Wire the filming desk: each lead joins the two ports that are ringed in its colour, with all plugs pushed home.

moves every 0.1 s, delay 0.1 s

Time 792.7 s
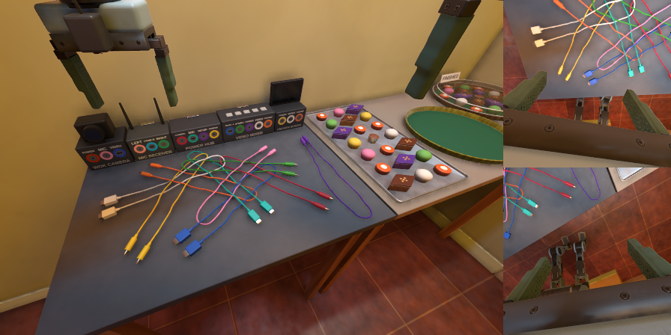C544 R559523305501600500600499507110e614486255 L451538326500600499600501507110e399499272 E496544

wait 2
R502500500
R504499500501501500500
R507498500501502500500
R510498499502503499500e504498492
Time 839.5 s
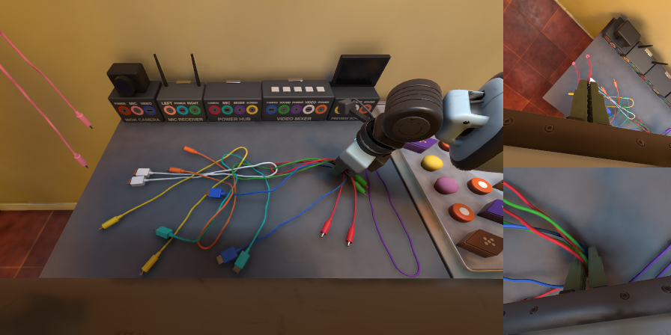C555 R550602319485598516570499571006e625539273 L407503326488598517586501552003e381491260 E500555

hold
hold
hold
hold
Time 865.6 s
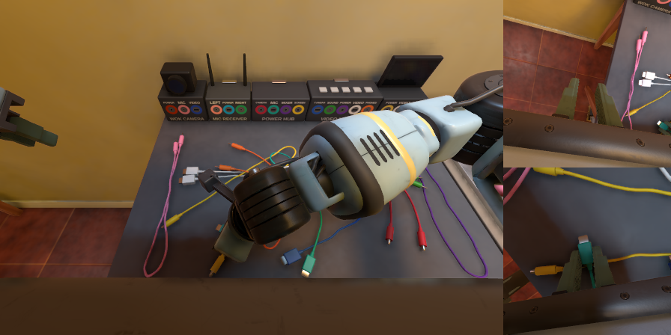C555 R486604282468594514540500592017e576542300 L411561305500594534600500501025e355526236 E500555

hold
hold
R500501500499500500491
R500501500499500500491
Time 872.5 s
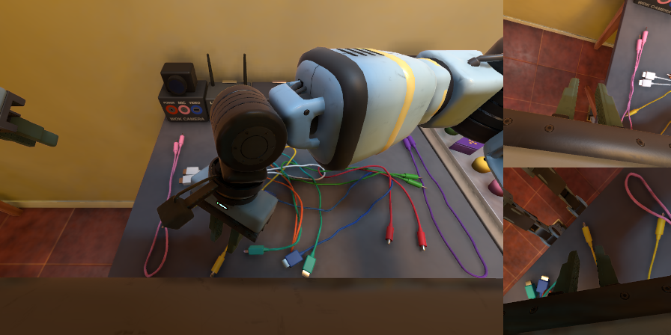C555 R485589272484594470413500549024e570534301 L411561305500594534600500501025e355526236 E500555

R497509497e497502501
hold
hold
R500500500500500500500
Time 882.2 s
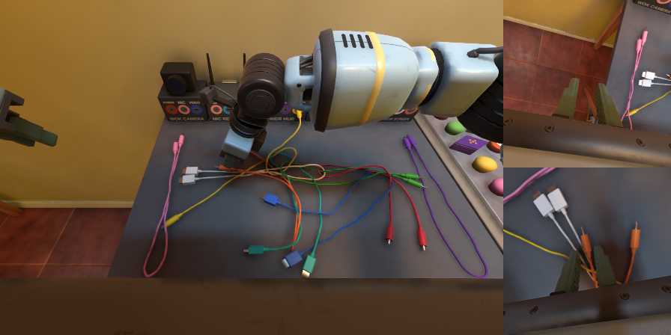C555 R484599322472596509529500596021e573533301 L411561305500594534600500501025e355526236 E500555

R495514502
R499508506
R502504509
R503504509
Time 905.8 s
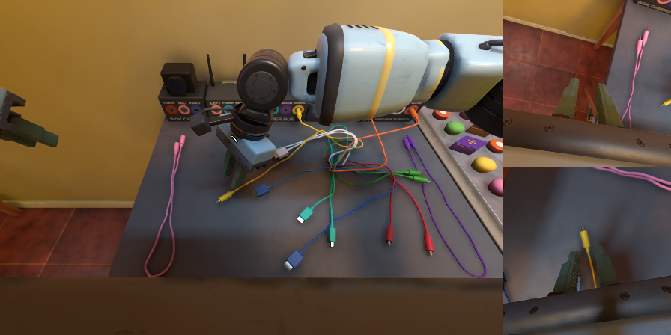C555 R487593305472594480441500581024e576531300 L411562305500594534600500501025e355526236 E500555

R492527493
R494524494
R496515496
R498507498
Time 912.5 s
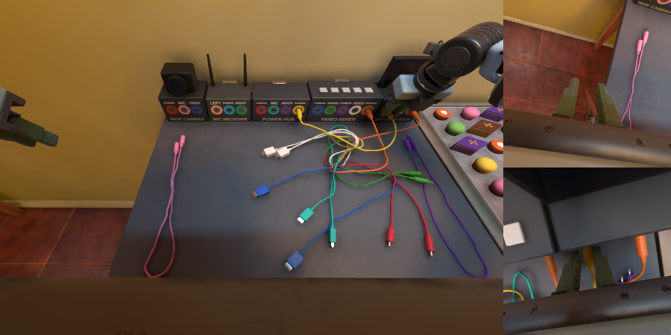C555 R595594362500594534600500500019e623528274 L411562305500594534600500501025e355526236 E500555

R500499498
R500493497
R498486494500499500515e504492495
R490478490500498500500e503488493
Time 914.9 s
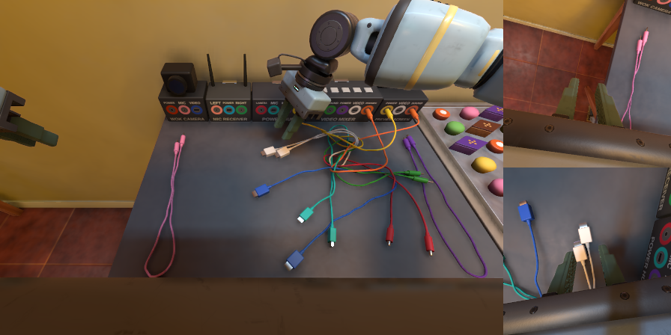C555 R516591339469594487462501592034e591531296 L411562305500594534600500501025e355526236 E500555

hold
hold
R500500500
R499501500500500500494
R494505498
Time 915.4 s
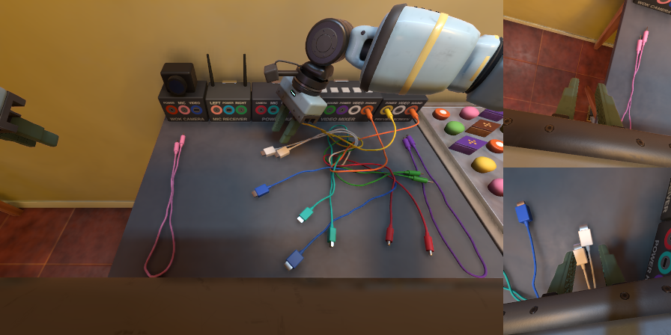C555 R516591338469594487462500593034e591532296 L411562305500594534600500501025e355526236 E500555

R489511495
R482518492500501500500
R479523490
R483522492
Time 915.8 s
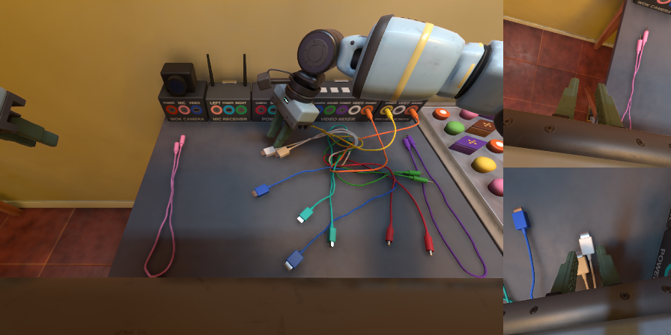C555 R510597336469594487463500593028e587535298 L411562305500594534600500501025e355526236 E500555

R491518496e494506502
R499511500
R505506502
R509503503
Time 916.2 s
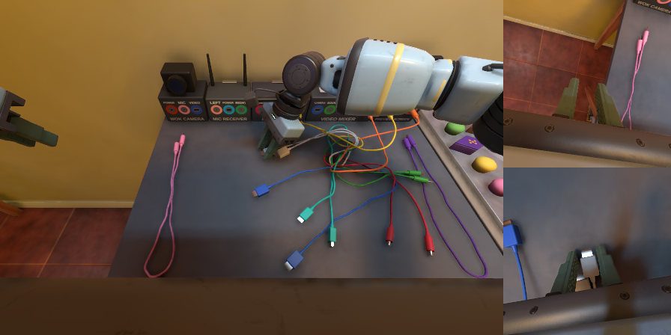C555 R507603334469594487463500593028e586537298 L411561305500594534600500501025e355526236 E500555

R510502504
R506501503
hold
hold
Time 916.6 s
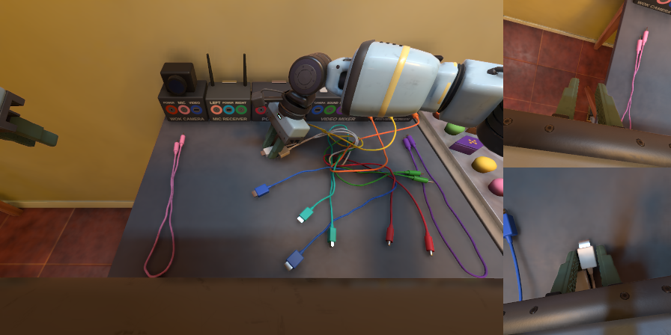C555 R510604336469594487463500593028e588538298 L411561305500594534600500501025e355526236 E500555

R501500500501500500472
hold
hold
hold
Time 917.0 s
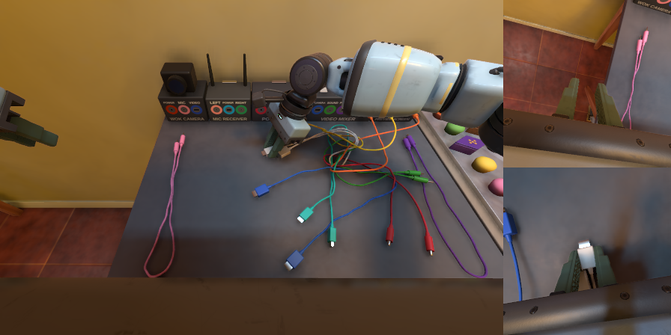C555 R510604336469594488463500593021e588538297 L411561305500594534600500501025e355526236 E500555

hold
hold
R500492500
R500481500500501500500
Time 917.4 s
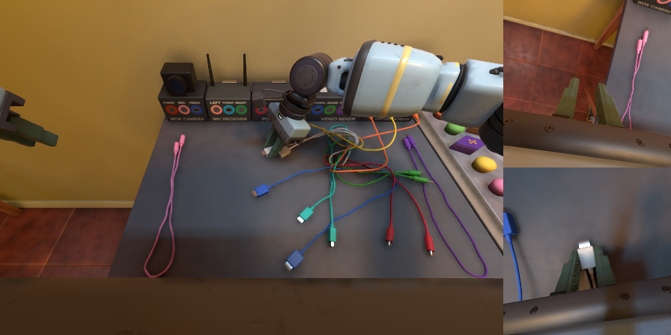C555 R510604336469594488463500593021e588537297 L411561305500594534600500501025e355526236 E500555

R503466501500506500500e505480498
R508457503500513500500e512473494
R518459506499523500500e521474489
R529468508499532500500e530480484
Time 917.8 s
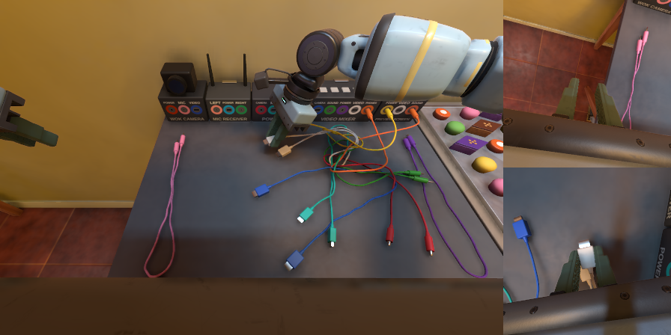C555 R512589337468594493476499597021e594528295 L411561305500594534600500501025e355526236 E500555

R536479510500536501500e534483481
R540489511500537501500e532488480
R542496512499537500500e528489480
R542499512499537500500
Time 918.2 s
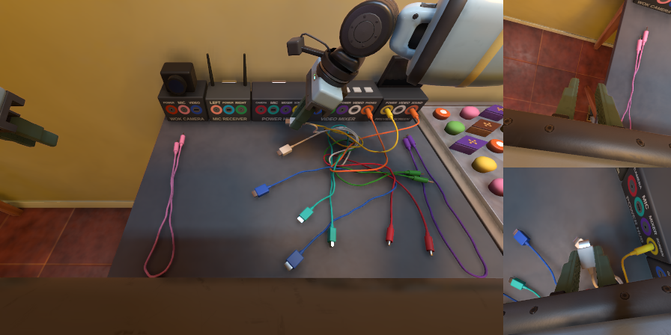C555 R528581341467594510529499596021e607522287 L411561305500594534600500501025e355526236 E500555

R543501511500537500500
R543500511500538500500
R544501511500538500500e516492484
R544501511500537500500
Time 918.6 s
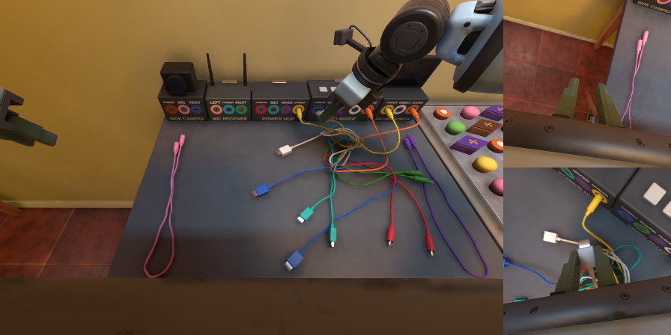C555 R549581347479594528580500560021e616519279 L411561305500594534600500501025e355526236 E500555

R543503512500537500500
R542509514499537499500
R538519519500531499500
R530527522500524500500
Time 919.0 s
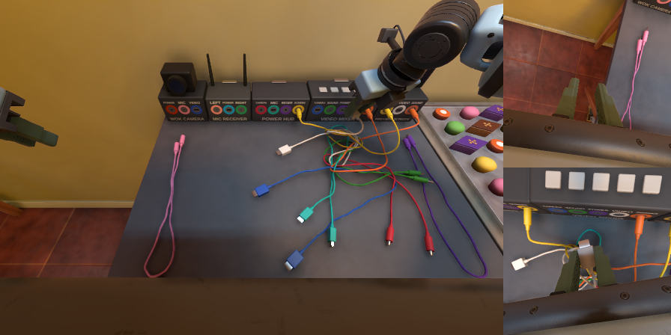C555 R567585353496594534599499513021e618520277 L411561305500594534600500501025e355526236 E500555

R518526519500514500500e493509509
R507519513e492505509
R501510506
R500503502
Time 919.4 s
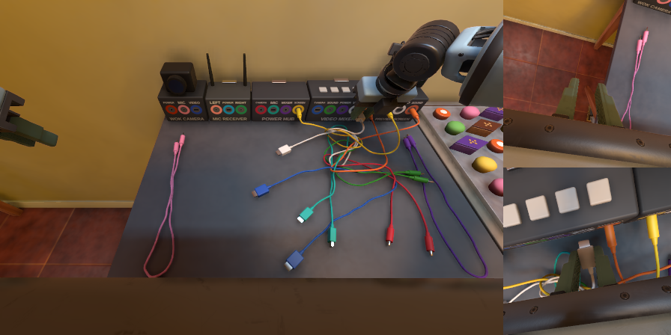C555 R572594359501594534600499500021e616523280 L411561305500594534600500501025e355526236 E500555

hold
hold
R501499502
R501499504
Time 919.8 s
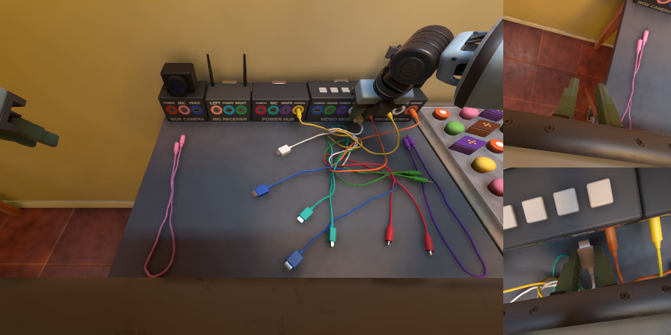C555 R572594359501594534600499501021e616523280 L411562305500594534600500501025e355526236 E500555

R501500506501501500500
R500500507
R500500508
R499499510
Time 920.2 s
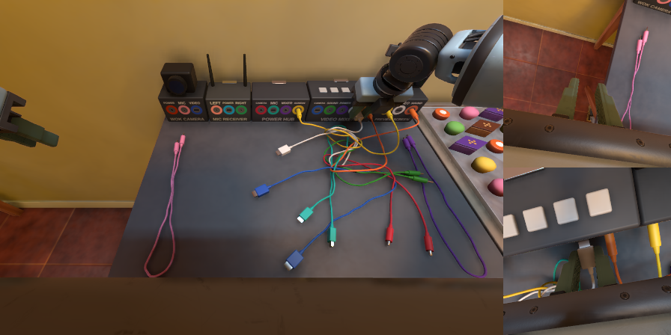C555 R572594362501594535600499500021e614524282 L411562305500594534600500501025e355526236 E500555

R500499511502500500500
R500499513
R500499513503500500500
R500499512504499500500
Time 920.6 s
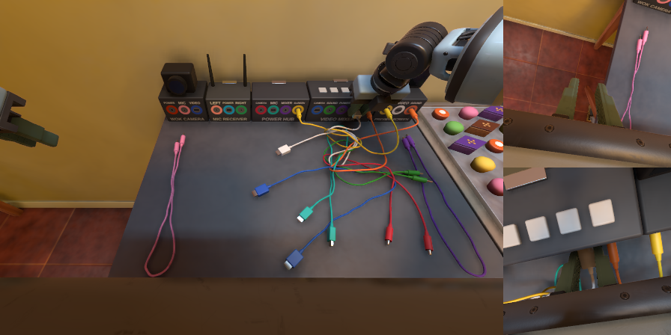C555 R572594364501594534600499499021e613525284 L411562305500594534600500501025e355526237 E500555

hold
hold
hold
R500499507502500500500
R500499502501500500510
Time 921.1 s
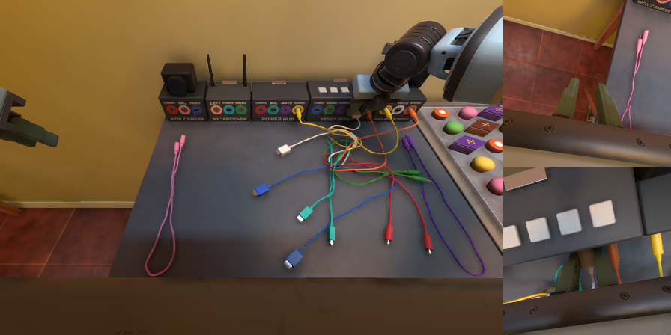C555 R572594364501594534600499500021e613525284 L411562305500594534600500501025e355526237 E500555

R500499501501499501506
R499500500501499501500
R498500500
R499499499
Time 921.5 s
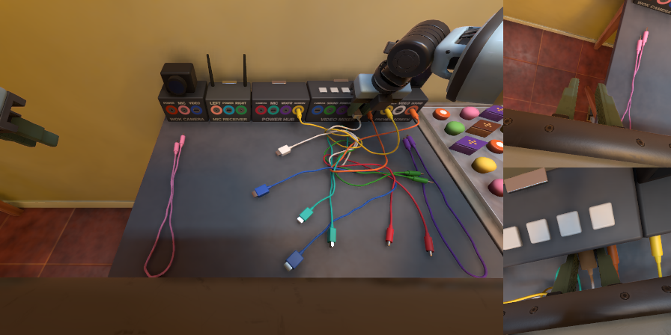C555 R572594364500594535600499500027e614525282 L411562305500594534600500501025e355526236 E500555

R499492496
R497484493500499500507
R487478488500493500500e504487493
R477478484500485500500e502487495
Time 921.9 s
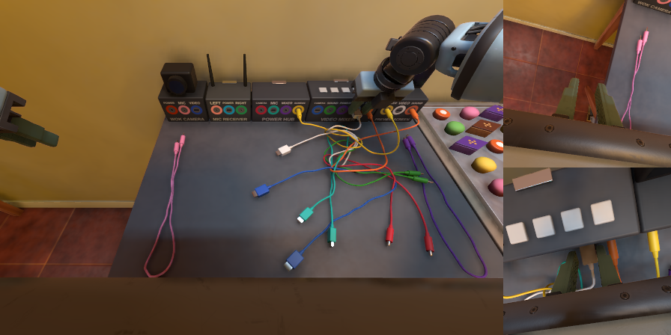C555 R569588361499594535600500505034e615521281 L411562305500594534600500501025e355526236 E500555

R472485486500475500500e502495497
R471493489500466500500e501503500
R472500490499463500500e499505502
R473501490500462500500e497508505
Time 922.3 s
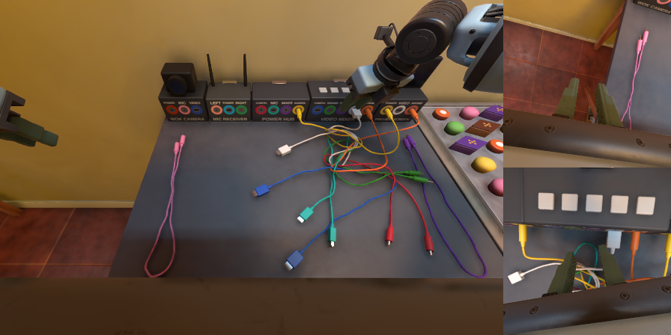C555 R559584356486594532591500542034e615521280 L411561305500594534600500501025e355526236 E500555

R473499490500462500500e495507506
R473500489500462500500e493508508
R474500489500462500500e490508510
R475501489500462500500e487508512
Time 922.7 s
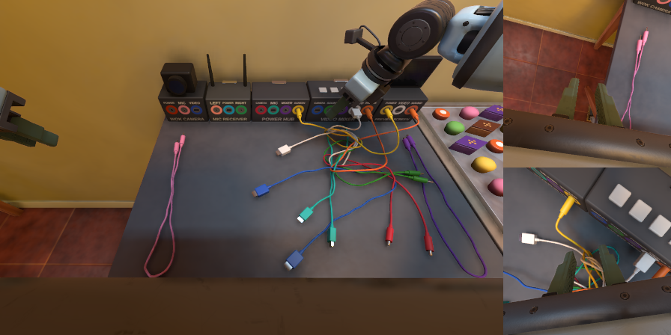C555 R547584351471594519555500584034e612524283 L411562305500594534600500501025e355526236 E500555

R474500489500462500500e484507513
R475500489500462500500e481508515
R476501489500462500500e479507515
R477504488500462500500e477508515
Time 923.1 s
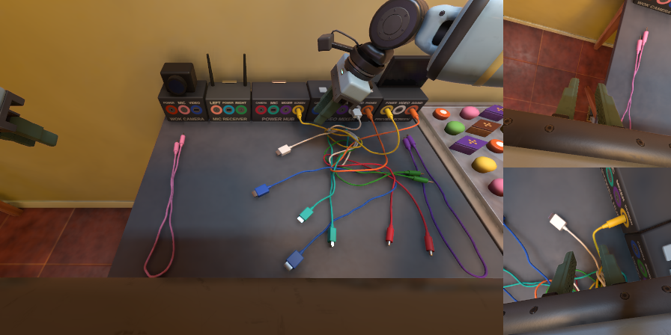C555 R537583346466594500501501600034e604527289 L411561305500594534600500501025e355526236 E500555

R477506489501464500500e476506514
R478513489501468500500e476507513
R483518490500478499500e482511510
R489515494500489500500e491510505
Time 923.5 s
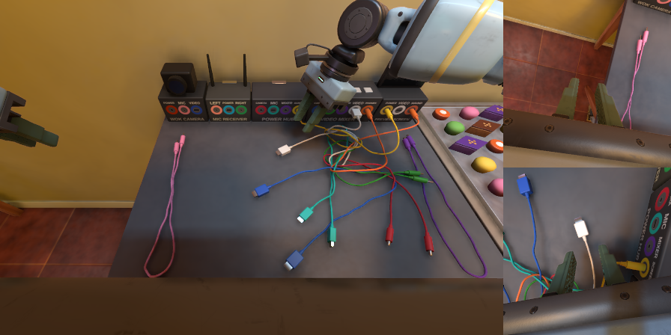C555 R526589341471594483451501587034e595531294 L411562305500594534600500501025e355526236 E500555

R496511497500496500500e496504502
Re499500500
hold
hold
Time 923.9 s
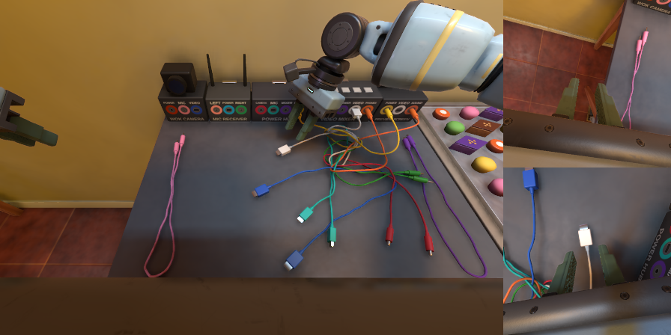C555 R525592340472594482448501585034e594533295 L411562305500594534600500501025e355526236 E500555

R497507498500501500500
R494515495500502500500
R491524493500503500500
R490526493500503500500
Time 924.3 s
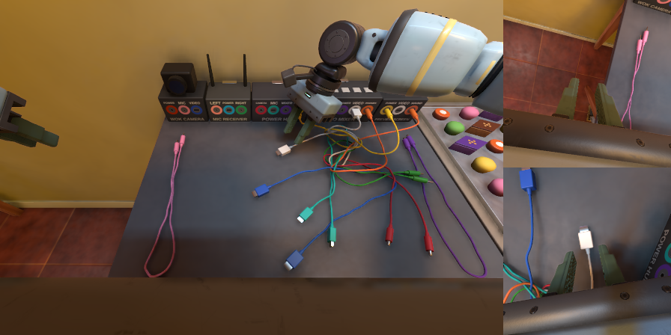C555 R523596339471594482449501586034e594535295 L411562305500594534600500501025e355526236 E500555

R492523495
R495515497e499504500
R498508498
hold
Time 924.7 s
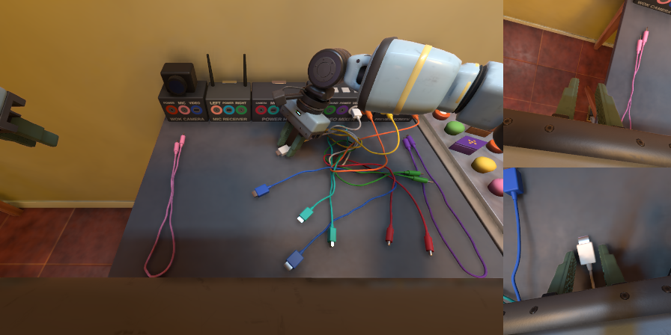C555 R521604337471594483451501587034e593538296 L411561305500594534600500501025e355526236 E500555

R499501500500500500466
hold
hold
hold
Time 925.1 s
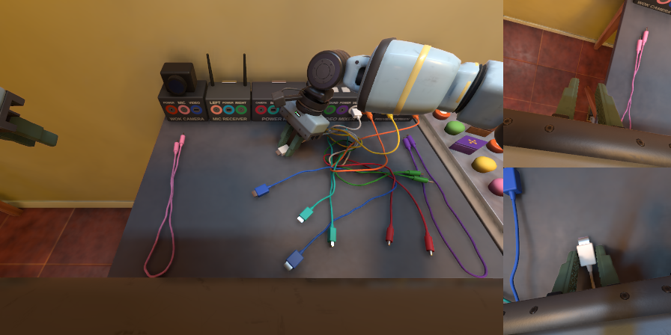C555 R520604337471594483451500587021e593538296 L411561305500594534600500501025e355526236 E500555

R500501499
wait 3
R500493500
R500483500
R500468500500503500500
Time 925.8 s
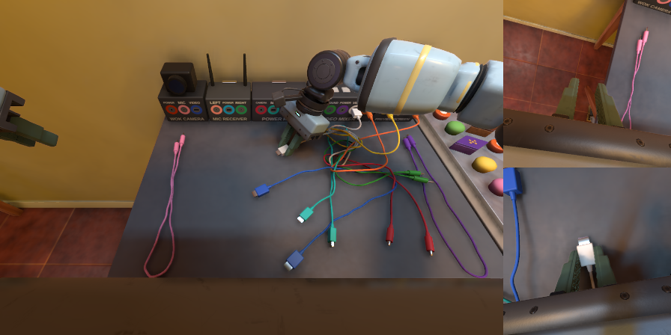C555 R520602337471594483451501587021e593536295 L411561305500594534600500501025e355526236 E500555

R501458500500506500500e505477497
R507452502500513500500e511472493
R515453503500520500500e519474488
R528462506500527500500e529479482
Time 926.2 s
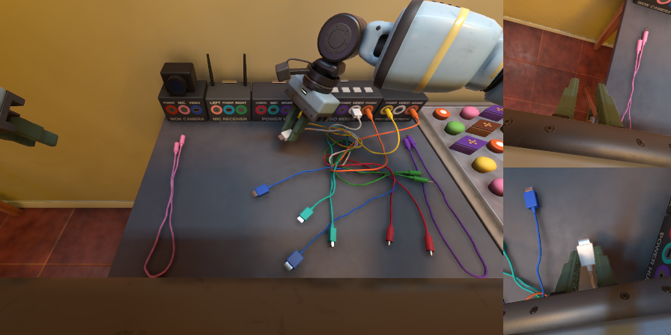C555 R522584337469594488464500593021e599526292 L411562305500594534600500501025e355526236 E500555

R540473508500532501500e535486477
R548486509499534501500e536490474
R551494510500535500500
R553500509499535500500
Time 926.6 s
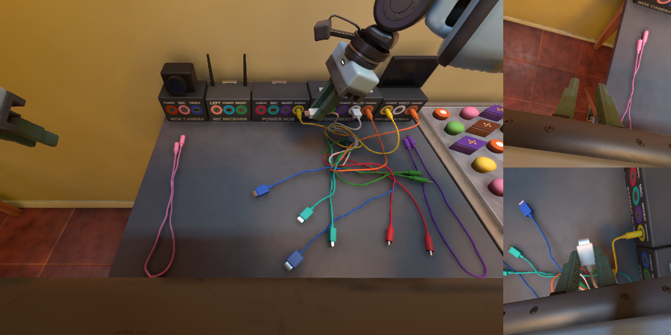C555 R540574341466594504511500599021e613521282 L411561305500594534600500501025e355526236 E500555

R554500509500535500500
R554500509500535499500
R554501509500535499500e521497475
R555500509500535500500e518497477
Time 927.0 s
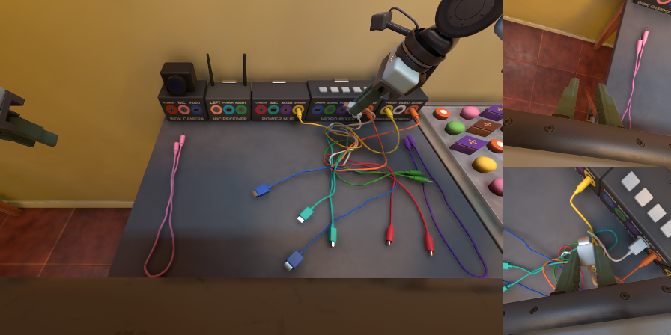C555 R566574345474594522565500576021e625521271 L411561305500594534600500501025e355526236 E500555

R555500509500535500500e516501479
R555502509500535500500e513502482
R554505509500535500500e509501487
R549513512500532499500
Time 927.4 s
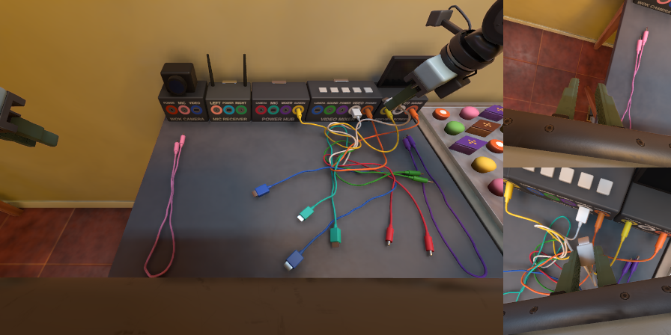C555 R587575349486594531592500540021e631522263 L411562305500594534600500501025e355526236 E500555

R542524515500528499500
R529534517500521500500
R517537517500513500500
R507532513500506500500
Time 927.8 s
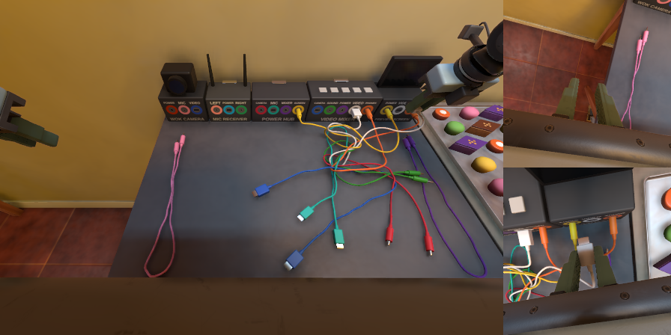C555 R603588356500594534600500502021e629526266 L411562305500594534600500501025e355526236 E500555

R501522508
R499510504
R500503501
hold
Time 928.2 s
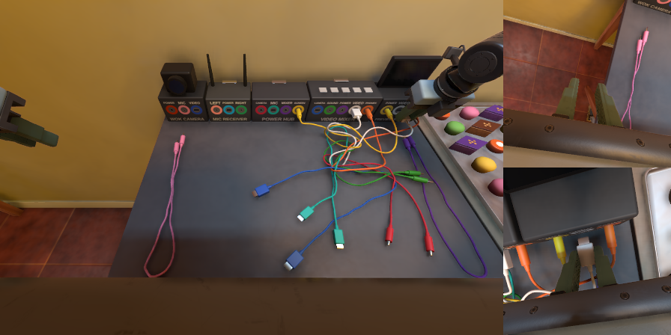C555 R604594358500594534600500501021e628529268 L411562305500594534600500501025e355526236 E500555

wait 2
R500499502501500499500
R500499504
R499500505
R500500506
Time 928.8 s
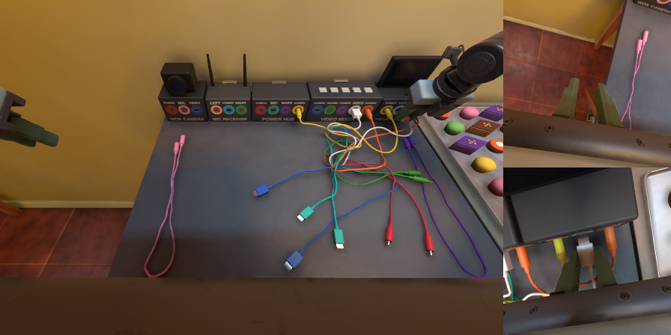C555 R604594359501594535600499501021e628529269 L411562305500594534600500501025e355526236 E500555

R500500506e496496506
R500500506
R500500507501501500500
R500500509
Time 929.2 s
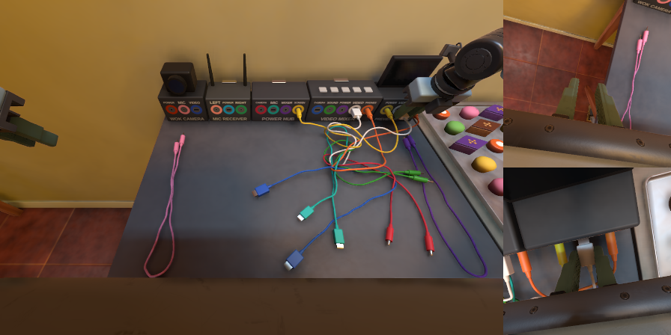C555 R604594361501594534600499501021e626528271 L411561305500594534600500501025e355526237 E500555

R500500511502500500500
R500500512503500500500
R500501514504500500500
R500501516
